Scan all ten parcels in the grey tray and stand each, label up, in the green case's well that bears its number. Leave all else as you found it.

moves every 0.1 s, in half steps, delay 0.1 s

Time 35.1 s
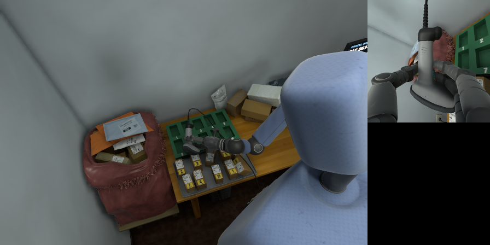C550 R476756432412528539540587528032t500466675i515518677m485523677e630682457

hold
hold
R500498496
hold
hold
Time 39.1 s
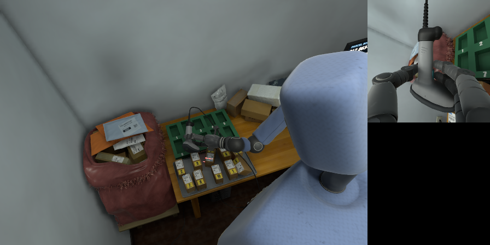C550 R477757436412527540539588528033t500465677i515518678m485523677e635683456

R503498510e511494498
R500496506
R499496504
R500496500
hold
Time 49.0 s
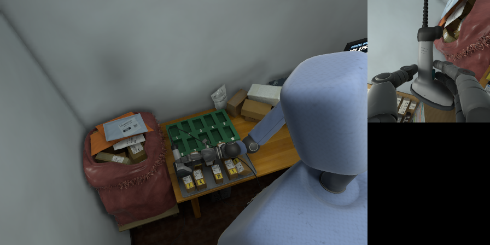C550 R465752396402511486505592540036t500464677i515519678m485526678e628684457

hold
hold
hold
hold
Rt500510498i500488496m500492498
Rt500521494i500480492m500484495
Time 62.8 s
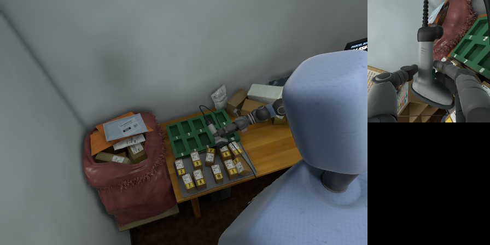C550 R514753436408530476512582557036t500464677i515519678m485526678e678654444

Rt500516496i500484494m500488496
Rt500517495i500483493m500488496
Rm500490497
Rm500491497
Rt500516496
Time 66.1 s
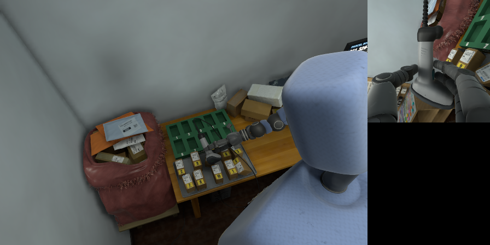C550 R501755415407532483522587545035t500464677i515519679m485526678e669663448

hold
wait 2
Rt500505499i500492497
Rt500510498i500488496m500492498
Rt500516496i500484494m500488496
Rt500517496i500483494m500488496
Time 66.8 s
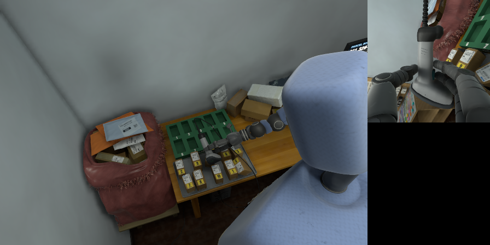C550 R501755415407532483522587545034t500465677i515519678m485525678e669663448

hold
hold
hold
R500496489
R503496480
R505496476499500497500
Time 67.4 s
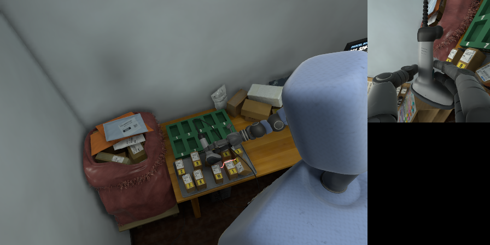C550 R502755413407532483522587545033t500465677i515519678m485523677e669663447

R507498477
R507498475
R515498478499498497500
R540498496494500493500
R564500517491504490500
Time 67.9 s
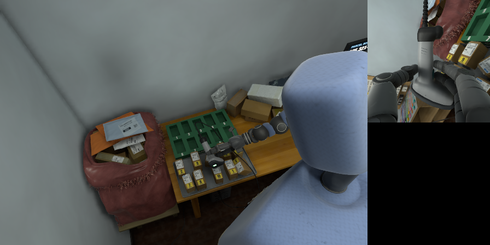C550 R506755409408535483525587543033t500465677i515519678m485523677e674662445

R580504526490506488500e583470450
R582504526488506487500e582472445
R561504519491504490500
R536502511494502493500
R517500506498500495500
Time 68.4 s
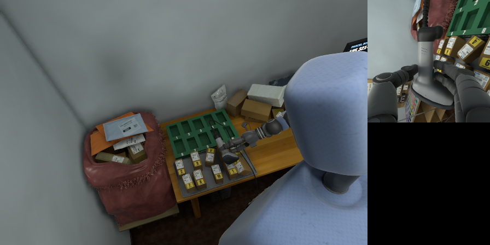C550 R524756415411542484534588534033t500465677i515519678m485523677e689656435

R509498503
hold
R503496497
R501496496498500499500
hold
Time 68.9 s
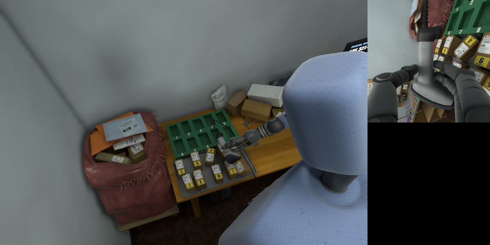C550 R525757416411543483536587533033t500465677i515519678m485523677e691655434

hold
hold
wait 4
Rt500512497i500487495m500493498
Rt500509497i500489496m500496498
Rt500507498i500490497m500497499
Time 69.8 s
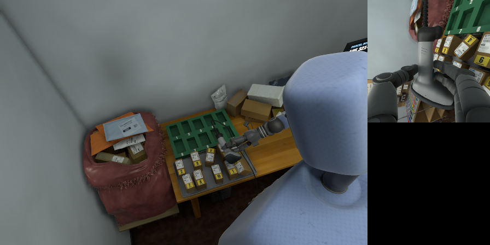C550 R525757416411543483536587533033t500465677i515519678m485523678e691655434

Rt500506499i500491497m500498499
Rt500505499i500492497
Ri500493498m500498500
Rt500505499m500498500
Rt500504499i500494498
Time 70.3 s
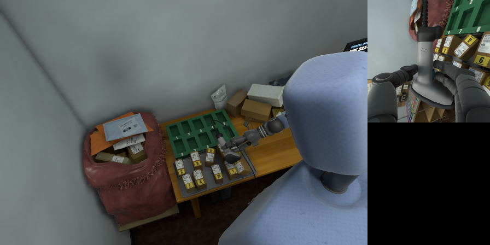C550 R525757416411543483536587533035t500464677i515519679m485525678e691655434

hold
Rm500498499
Rt500505499i500492497m500496499
Rt500510498i500488496m500492498
Rt500516496i500484494m500488496
Rt500517496i500483494m500488496
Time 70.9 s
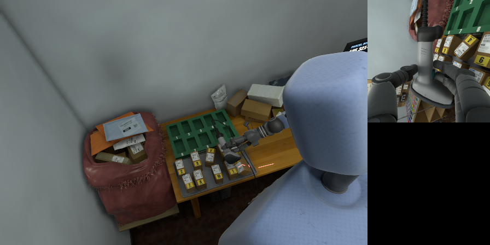C550 R525757416411543483536587533034t500464677i515518678m485524678e691655434

Ri500483493
Rm500491497
hold
hold
R501498492
R503498486503500499500
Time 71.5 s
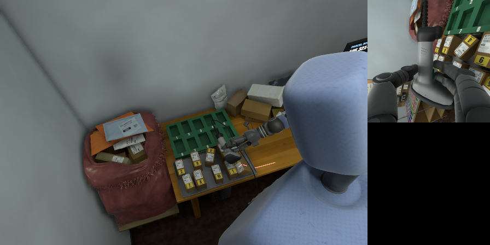C550 R525757415411543483536587533033t500465677i515518678m485523677e691655434

R505498481
R505498481
R505498481
R503498480
R503498480
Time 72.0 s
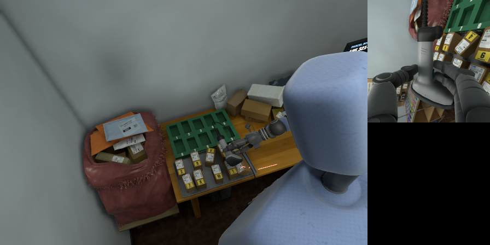C550 R527757411411543484536587533033t500465677i515518678m485523677e692655432

R504498484
R502498490
R500498494
hold
R500496496
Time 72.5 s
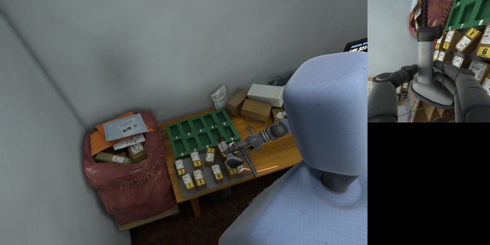C550 R527757409411543483536587533033t500465677i515518678m485523677e693656432

hold
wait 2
R509494488507500505500
R517488477513498511500
R526484469516498514500
R526482471517498517500
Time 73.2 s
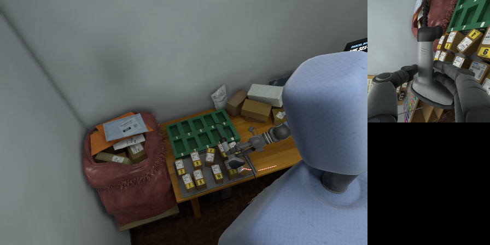C550 R530755406409539486531586540033t500465677i515518678m485523677e697656428

R516488487510500512500
R502494507504500506500
R493498519e496494505
R492498521e495492507
R493496519
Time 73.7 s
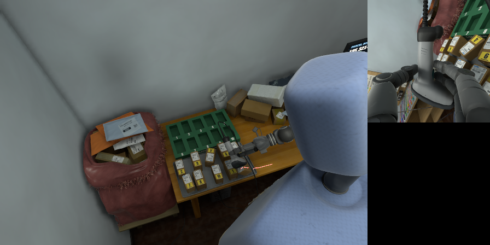C550 R532754408407534487526586544033t500465677i515518678m485523677e698656427

R494496515
R495496513
R497498509
R497498507
R497496503
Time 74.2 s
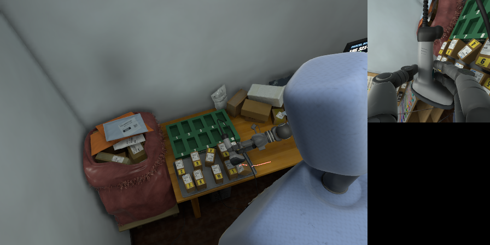C550 R531754411407534487526586544033t500465677i515518678m485523677e697656428

hold
R499496497
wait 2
R495492502491496512500
R493488508483492523500
R491484512477488532500
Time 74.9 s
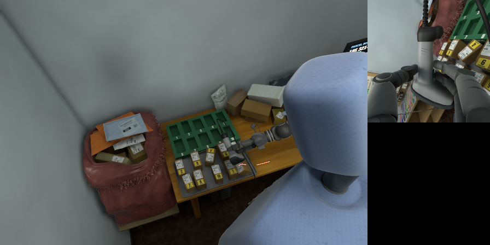C550 R530753412406529484520589540033t500465677i515518678m485523677e696657429

R493484508477488532500
R498490493485492522500
R503494480
R506496472
R505496474
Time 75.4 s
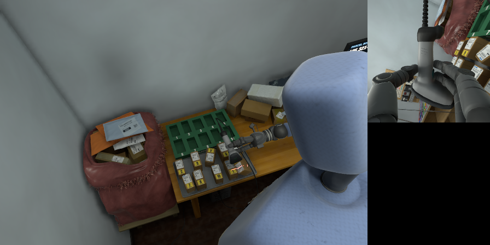C550 R530750411404509475501596529033t500465677i515518678m485523677e693662430

R504498478
R504498482
R502498488
R501498492e499494502
R500498494
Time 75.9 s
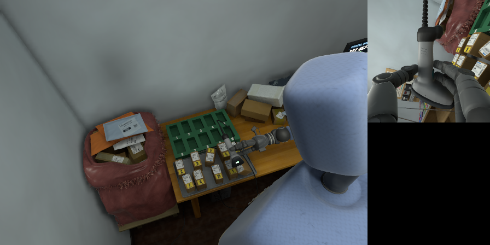C550 R531750407403509475501596529033t500465677i515518678m485523677e693662430

hold
hold
hold
R511492506500508494500t500519494i500480492m500489496
R525486520499516485500t500520494m500488496
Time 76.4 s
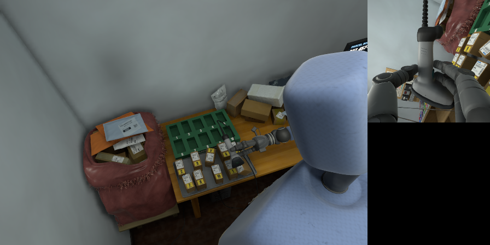C550 R531750407403509476502596529033t500465677i515518678m485523677e695661429

R541480532497524473500
R549476542497532467500
R553474547497536463500
R551474547497534463500
R550476549496536464500
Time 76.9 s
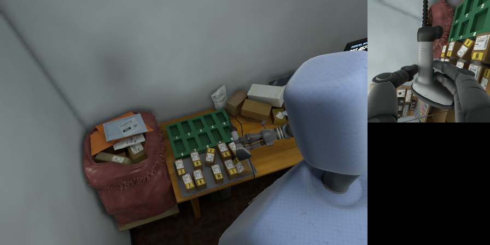C550 R543746418406534500534592522032t500466677i515518678m485523677e712647413

R548480548494536466500
R546480547491538467500
R547482545490540469500
R545484545490542471500
R543486544487542472500
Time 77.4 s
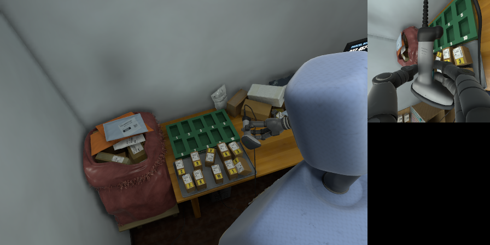C550 R556743432425561526563578498032t500466677i515518678m485523677e720641402

R540486543484542475500
R538490542483544477500
R538492542485544477500
R536492541485544477500
R535494539482544478500
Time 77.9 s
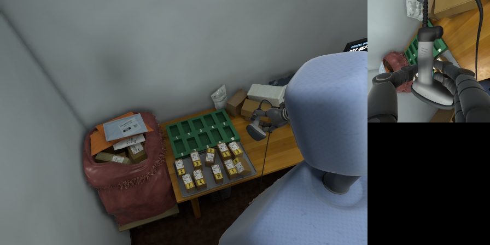C550 R568741444452578540569561462032t500466677i515518678m485523677e715640409

R532496540482546480500e437490583
R530500539481546482500
R530502539481550482500
R527508538481552482500
R520516531480548486500
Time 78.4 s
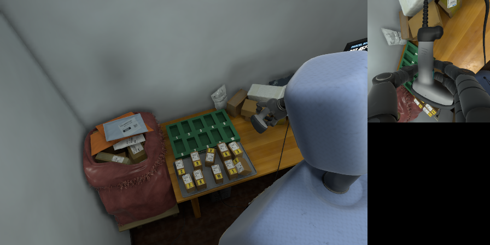C550 R578742455479590539554544428032t500466677i515518678m485523677e699638428

R515524529481548489500
R510532525482550491500
R503540520482550496500
R497548518482550497500e448504542
R493554514483548500500
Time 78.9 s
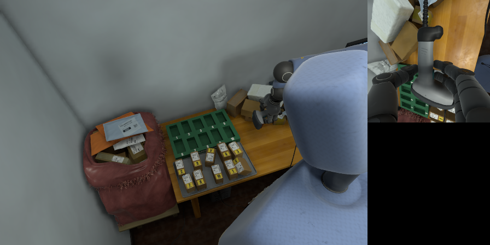C550 R582751462500596528518527406032t500465677i515518678m485523677e684638441

R489556513486548503500
R488562510485548505500
R488562510486548508500
R487562512486548508500
R488562510486548508500
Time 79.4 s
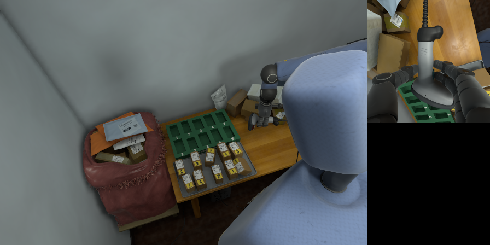C550 R579767466505599513475514404032t500465677i515518678m485523677e675645447

R487564512487546506500e479526511
R491568514487546506500e479528509
R493574512489540507500e481536506
R498576512492532505500e489538502
R501572509494522504500e487538501
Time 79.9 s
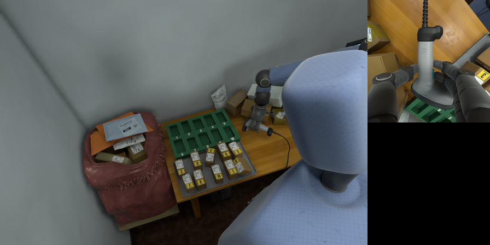C550 R577787470502600500439501421032t500465677i515518678m485523677e669653449

R504568508497512503500e489536500
R506564507e489532500
R507558505e487530501
R506546502502500501500e491520501
R504536501
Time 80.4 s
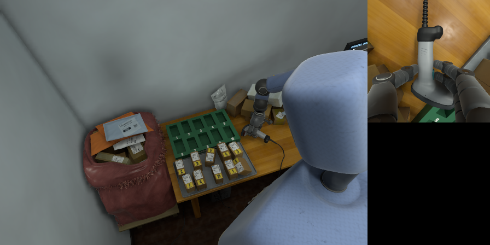C550 R577805472501600497433498426032t500465677i515518678m485523677e665660450

R504518501
hold
hold
R499496497
R499496497
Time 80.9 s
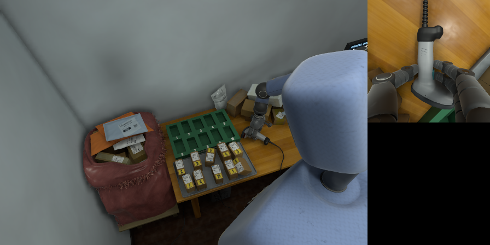C550 R578809473501600497432498426032t500465677i515518678m485523677e665661450

hold
hold
R499500497
R499504497
R499506497
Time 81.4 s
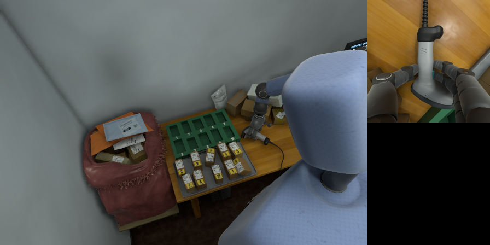C550 R578810473501600497432498426032t500465677i515518678m485523677e664662450

R499506497
R499508497
R499508497
R499506497
R499494497
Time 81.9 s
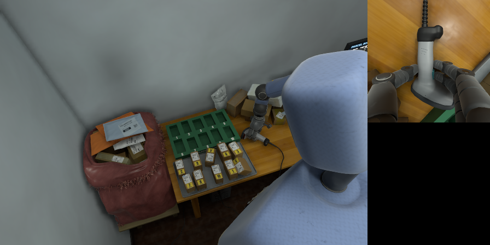C550 R578812473501600497432498426032t500465677i515518678m485523677e664663450

hold
hold
hold
R499496497
hold
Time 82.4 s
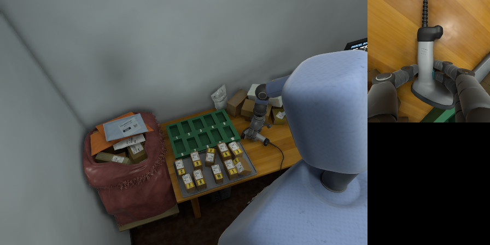C550 R578812473501600497432498426032t500465677i515518678m485523677e664663450

Rt500512497i500487495m500493498
Rt500502500i500498500m500499500
Rt500499500i500501500m500501500
Rt500498500i500503500m500503500
Rt500497500i500504500m500503500
Rt500495500i500508500m500508500
Rt500491500i500517500m500513500
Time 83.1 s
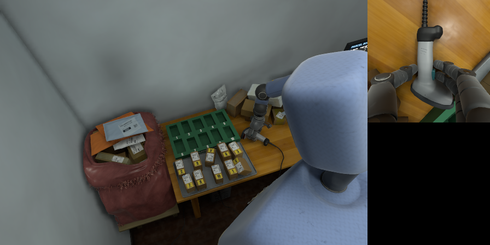C550 R578812473500600497432498426041t500461677i515522679m485527678e664663450

Rt500495500
Rt500500499m500506500
Rt500505499m500501500
R499492497
R499478497t500503500
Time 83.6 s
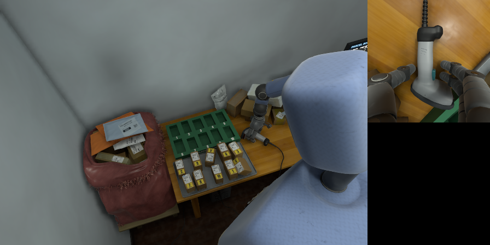C550 R578812473501600497432498426057t500458676i515538679m485539678e664663450

R498458495
R494430487500502500500
R487414472499508502500
R473416447499514502500e518468496
R457434420497520501500
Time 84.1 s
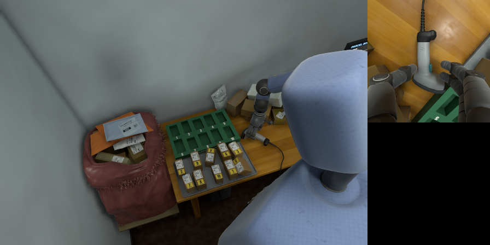C550 R576797469499600498430498429055t500460676i515538679m485538678e669656449

R446458403497526503500
R441476390497528503500
R440486386497530503500
R439486388499528504500e469518514
R441486388499528504500e462520516
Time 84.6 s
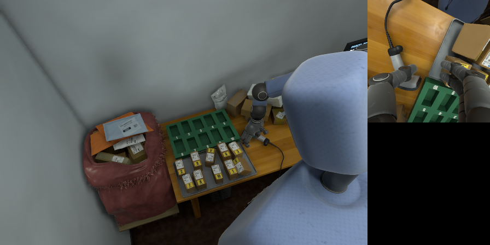C550 R562788443496600497415495448055t500460676i515538679m485538678e663659451

R443486389496528505500e456520516
R446488394496526505500
R455488415499522504500
R470492442499514502500
R484494468499508502500
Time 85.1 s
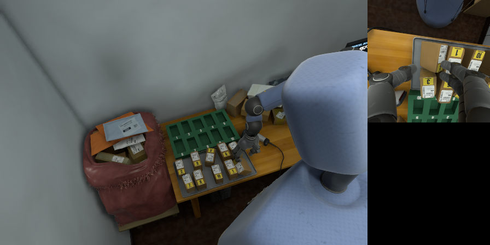C550 R549786418492600498405492468055t500460676i515538679m485538678e651665456

R492496482
R495496490498502499500
hold
R497498497
hold
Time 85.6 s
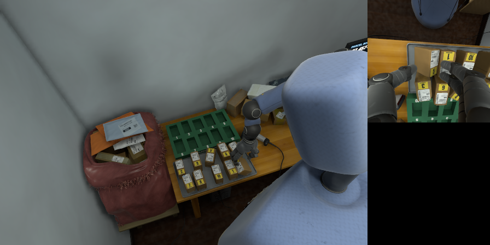C550 R547785415492600497405491471055t500460676i515538679m485538678e649666456

hold
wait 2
R499502497t500502500i500497499m500498500
R499508497t500510500i500488499m500489500
R497514497t500511500i500488500m500488500
R497516497t500511500i500488500m500488500
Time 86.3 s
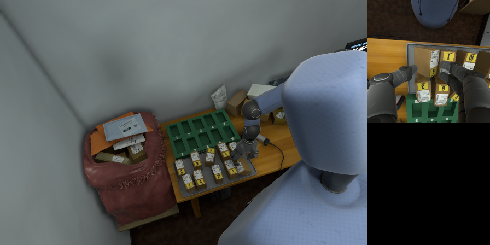C550 R547787415492600497405491471043t500466676i515531678m485533678e649667456

R497516497502502501500t500501500i500499500m500499500
R497514497t500504499i500497499m500497499
R497514497t500501500i500499500m500500501
R497516497t500503500i500497500m500497500
R499516497501500503500t500505499i500496499m500496499
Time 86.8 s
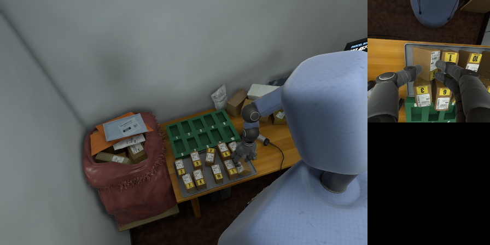C550 R547792415492600498404491472029t500473676i515524678m485526678e648670455

R503512499500500504500t500499500i500501500m500499500
R510506502497500509500t500502500i500498500m500498500
R516502502495500513500t500501501i500500501
R521498501496500516500t500501500i500499500m500499500
R520496503496500518500t500503499i500497499m500497499
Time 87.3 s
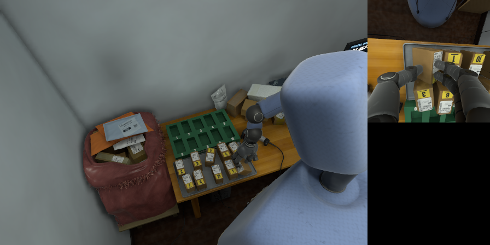C550 R549794416485599495405484472024t500476676i515522678m485523678e660670450

R520498503495500519500t500500501i500499500m500499500
R518500504495500519500t500500501i500500501
R518500504496500518500m500501501
R518498504496500516500
R519498505498500512500i500501500
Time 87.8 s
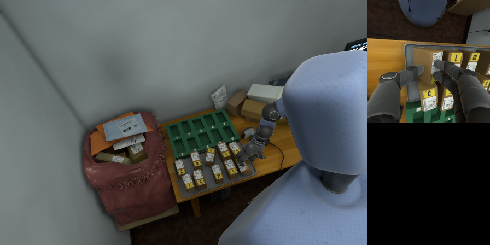C550 R553795417470595491409469473023t500477677i515522678m485522678e678667440

R518498503
R516498502e524484488
R516496502i500500499
R516498504501500496500i500499500
R517500500502500494500
